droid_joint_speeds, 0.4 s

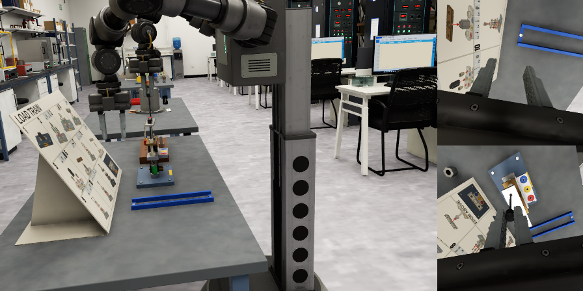R joints 118 4 -109 119 -63 16 128, 401 -37 1069, 1 -1 -100, -97 24 -1, 13. L joints 108 34 -121 110 -66 7 -108, 499 263 991, 0 0 -100, -100 2 0, 42. Torso joints 793. Base. Camera 351 1436 1242, -13 -96 -25, -99 14 -5

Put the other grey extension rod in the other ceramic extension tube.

[-0.07, -0.01, -0.04, 0.00, 0.01, -0.08, 0.00, 1.00, 0.00, 0.00, 0.00, 0.00, 0.00, 0.00, 0.00, 0.62, 0.000, 0.000, 0.000, 0.000]
